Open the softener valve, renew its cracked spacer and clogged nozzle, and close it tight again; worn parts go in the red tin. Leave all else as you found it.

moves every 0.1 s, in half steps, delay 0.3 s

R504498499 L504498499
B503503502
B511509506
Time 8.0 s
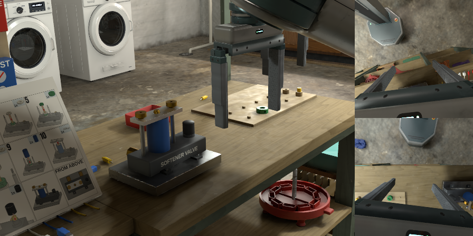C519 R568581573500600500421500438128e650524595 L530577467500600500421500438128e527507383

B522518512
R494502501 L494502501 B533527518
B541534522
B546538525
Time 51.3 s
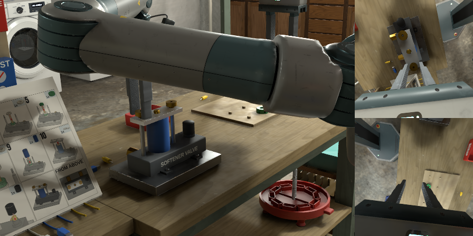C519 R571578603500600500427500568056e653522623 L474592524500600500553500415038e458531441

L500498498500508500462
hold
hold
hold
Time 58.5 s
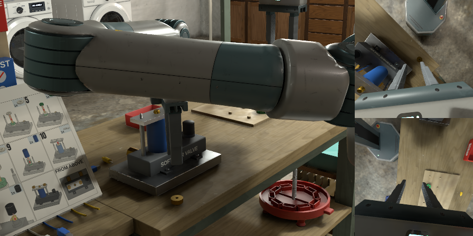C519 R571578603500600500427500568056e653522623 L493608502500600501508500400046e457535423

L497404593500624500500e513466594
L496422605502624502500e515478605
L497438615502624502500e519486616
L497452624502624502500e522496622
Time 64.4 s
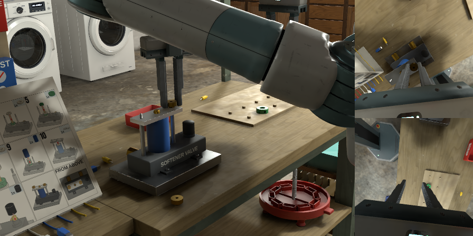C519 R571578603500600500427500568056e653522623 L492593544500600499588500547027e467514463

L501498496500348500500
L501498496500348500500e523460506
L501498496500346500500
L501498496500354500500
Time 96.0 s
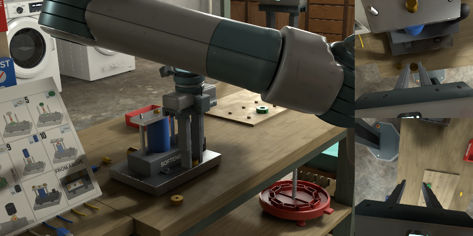C519 R571578603500600500427500568056e653522623 L503620508500600499573501568027e461521442

hold
L500512498
hold
L500500498500500500518
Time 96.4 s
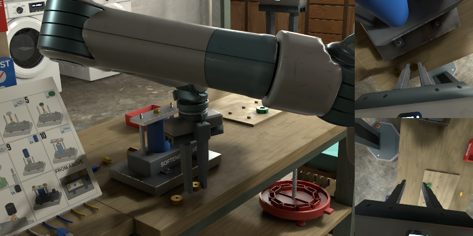C519 R571578603500600500427500568056e653522623 L504633506500600499587501549027e458529444

hold
hold
hold
hold
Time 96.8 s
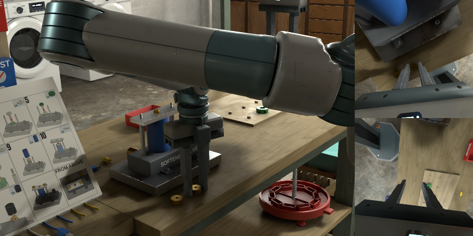C519 R571578603500600500427500568056e653522623 L504634506500600499588501548043e458531444

hold
L502478498
L500454500502502500519
L500416502502506500500
L497386504500516500500e515434472
L490368512500536500500e520424471
L481362525500558500500e523428478
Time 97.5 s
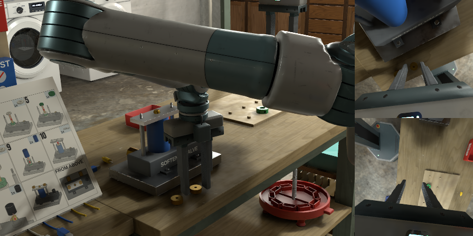C519 R571578603500600500427500568056e653522623 L504632506500600499588501548045e458529444

L473364536500574500500e521438486
L468366541498584500500e518450493
L465372546498586500500e516458503
L460378551500588500500e513468515
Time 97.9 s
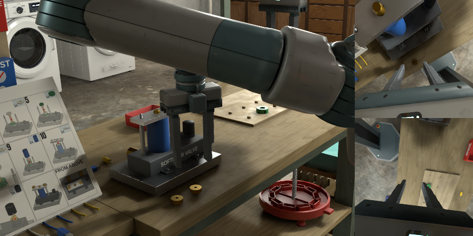C519 R571578603500600500427500568056e653522623 L503613507499600500594501534064e461519439

L452396562500588500500e511480530
L443414575500588500500e506492544
L433438587500586500500e505506562
L430460593500582500500e503516572
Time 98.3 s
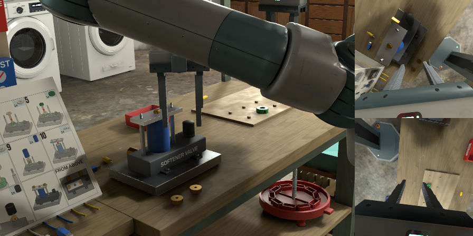C519 R571578603500600500427500568056e653522623 L497593515500600500599500490064e464511438

L441492574500564500500
L460518547502542502500
L479526523
hold
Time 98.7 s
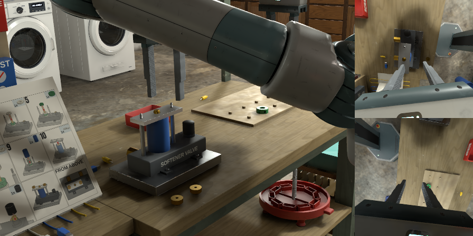C519 R571578603500600500427500568056e653522623 L488582527500600499584499446064e465511445

hold
L500502498
L500500498500500500500
hold
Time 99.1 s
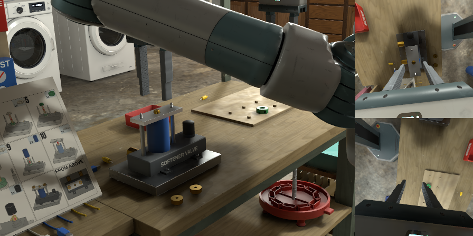C519 R571578603500600500427500568056e653522623 L483584534500600500573500432064e464514451

hold
hold
L503514496
L502530498
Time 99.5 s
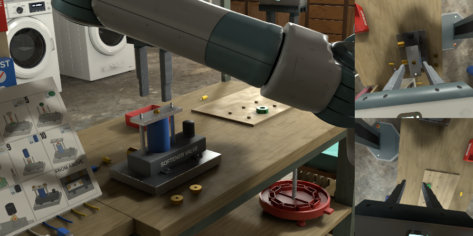C519 R571578603500600500427500568056e653522623 L483585534500600500573500432064e464514451

L503548496
L500556498
L500550498
L501540496
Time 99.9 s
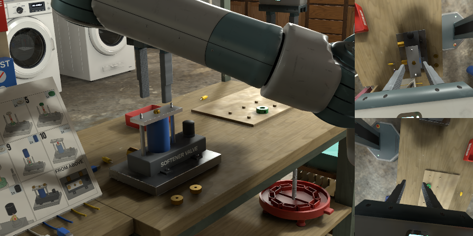C519 R571578603500600500427500568056e653522623 L483586534500600500573500432064e464515451

hold
hold
L502502498500502500500
L502500498500502500460
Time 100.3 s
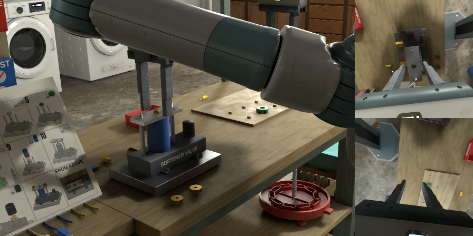C519 R571578603500600500427500568056e653522623 L483594534500600500573500432064e462519452

L502500498500502500460
L500498498500500500460
L500498498500500500490
L500498498500500500490
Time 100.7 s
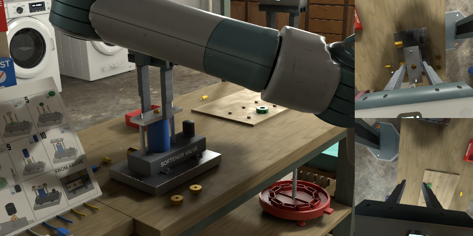C519 R571578603500600500427500568056e653522623 L483596534500600500573500431047e462520452

L500498498500500500490
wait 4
L502480498
L502458498
L505432497e511466496
L511420494e513458494
L543428488e515456497
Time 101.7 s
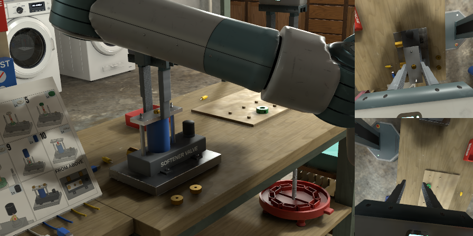C519 R571578603500600500427500568056e653522623 L483596534500600500573500431048e462520452

L579450478e514462501
L613476473e515468509
L633498466e515474517
L635526466500500498500e511486527
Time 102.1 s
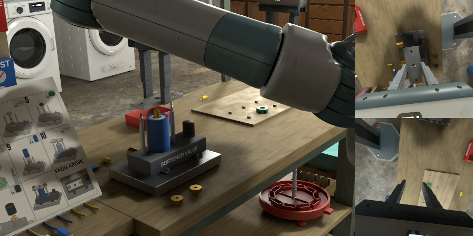C519 R571578603500600500427500568056e653522623 L485585534500600500573500431048e464514451

L629554465e507500536
L607586471e502520545
L586610476e496540552
L565628480e492558555
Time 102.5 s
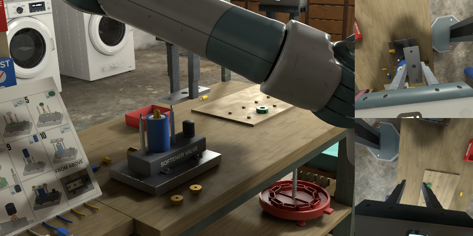C519 R571578603500600500427500568056e653522623 L503584529499600500573501431048e466509452

L552636485e488574555
L535642486e488582551
L522642490e489588547
L511632494
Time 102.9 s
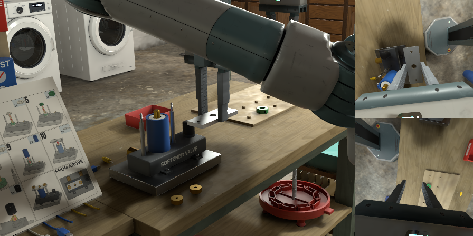C519 R571578603500600500427500568056e653522623 L517599526499600500573500431048e467513460

L505616495
L503588496
L501560496
L503532496
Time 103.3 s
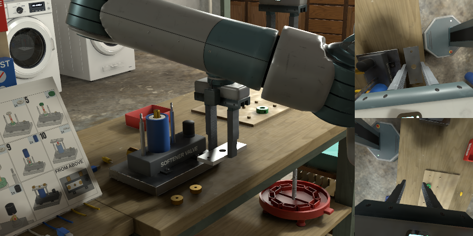C519 R571578603500600500427500568056e653522623 L522621524500600500573500431048e465526468

L501516496500500500518
hold
hold
hold
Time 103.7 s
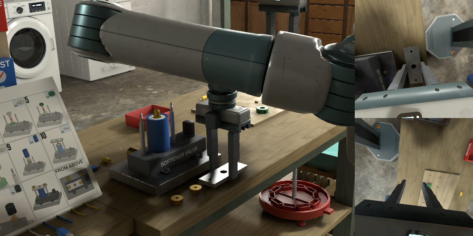C519 R571578603500600500427500568056e653522623 L522633524500600500573500431048e464534470

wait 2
L500478498
L500452498500500500506
L500414500e504442480
L496386499e508422471
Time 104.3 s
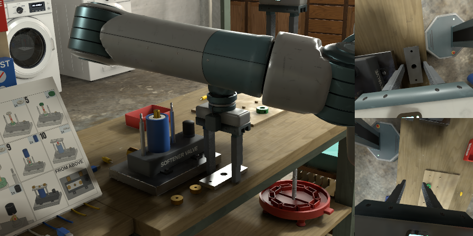C519 R571578603500600500427500568056e653522623 L522634524500600500573500431066e464535470

L486366501e510412459
L471358505e509416451
L456358508e508426445
L443362512e506436444
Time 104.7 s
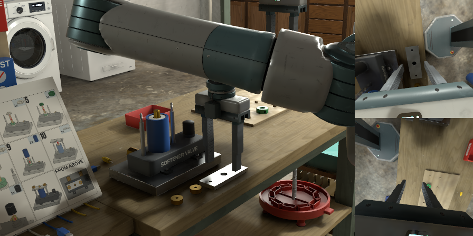C519 R571578603500600500427500568056e653522623 L522624524500600500573500431072e464528468

L430368513e506448446
L417376517e505458450
L400396522e502474458
L385420525
